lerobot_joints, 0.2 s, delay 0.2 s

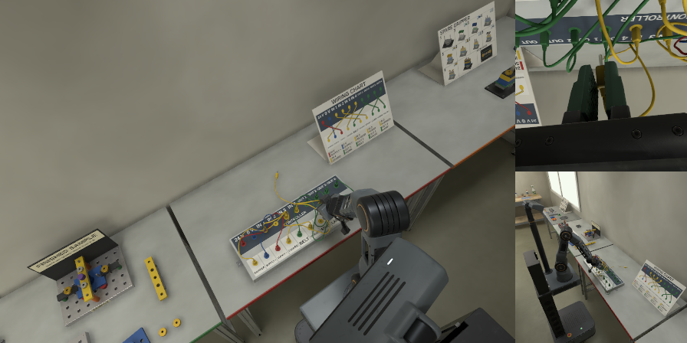R joints 24 11 144 122 16 -150, 421 -110 157, 60 0 -80, -10 99 -8, 12. Torso joints 581. Base. Camera -36 319 1287, 55 -22 -81, -54 -83 -13
{"j1.pos": 23.7, "j2.pos": 11.0, "j3.pos": 143.5, "j4.pos": 121.9, "j5.pos": 16.3, "j6.pos": -149.5, "grip.pos": 12, "t1.pos": 581.5, "forward.pos": 0.0, "left.pos": 0.0, "turn_left.pos": 0.0}

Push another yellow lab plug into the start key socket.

{"j1.pos": 23.6, "j2.pos": 20.8, "j3.pos": 142.5, "j4.pos": 120.5, "j5.pos": 16.2, "j6.pos": -148.4, "grip.pos": 0, "t1.pos": 581.5, "forward.pos": 0.0, "left.pos": 0.0, "turn_left.pos": 0.0}
